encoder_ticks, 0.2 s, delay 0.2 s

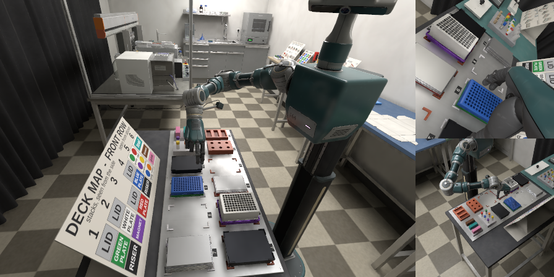R joints 49 62 -57 118 92 -62 -34, 423 -123 129, 0 1 -100, 18 98 0, 89, tips 15 -5 124, 24 99 126, 7 98 125, -10 40 66, -22 40 59. Torso joints 783. Base. Camera 595 481 613, -27 -79 -55, -96 29 5
2605,2758,1399,3395,3093,1337,1664,89,15,-5,124,24,99,126,7,98,125,-10,40,66,-22,40,59,783,0,0,2048

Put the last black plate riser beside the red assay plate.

2554,2788,1384,3257,3166,1376,1459,88,15,-5,124,24,98,126,7,98,125,-10,40,66,-21,39,60,783,0,0,2048
